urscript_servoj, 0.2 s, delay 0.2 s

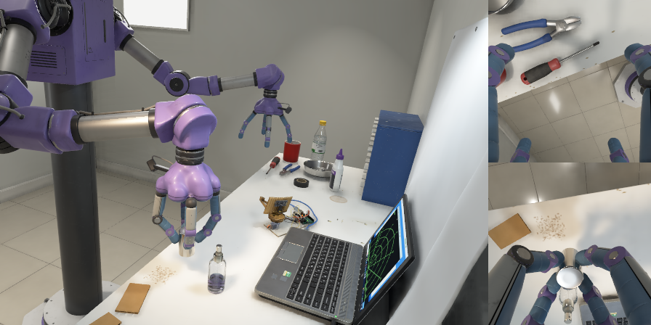R joints 8 48 92 91 -123 31, 505 -549 851, 0 0 -100, 97 23 0, 30, tips 0 -24 178, 25 0 179, 0 25 179, -25 0 179. L joints 49 0 55 48 -131 138, 736 258 892, 0 0 -100, 0 -100 0, 195, tips 0 110 179, 110 0 179, 0 -110 179, -110 0 179. Camera 592 -1235 1270, 4 95 -32, 100 -1 9
servoj([0.1417, 0.8354, 1.6076, 1.5830, -2.1519, 0.5415]) # right
rq_move(216) # right
set_thumb([0.000, -0.024, 0.178]) # right
set_index([0.025, 0.000, 0.179]) # right
set_middle([0.000, 0.025, 0.179]) # right
set_ring([-0.025, 0.000, 0.179]) # right
servoj([0.8505, 0.0004, 0.9630, 0.8306, -2.2833, 2.4006]) # left
rq_move(0) # left
set_thumb([0.000, 0.110, 0.179]) # left
set_index([0.110, 0.000, 0.179]) # left
set_middle([0.000, -0.110, 0.179]) # left
set_ring([-0.110, 0.000, 0.179]) # left

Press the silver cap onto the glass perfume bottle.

servoj([0.3117, 0.8479, 1.5892, 1.7859, -2.4368, 0.7256]) # right
rq_move(235) # right
set_thumb([0.000, -0.010, 0.171]) # right
set_index([0.004, -0.001, 0.168]) # right
set_middle([0.000, 0.004, 0.168]) # right
set_ring([-0.003, 0.000, 0.167]) # right
servoj([0.8511, 0.0002, 0.9617, 0.8291, -2.2822, 2.3998]) # left
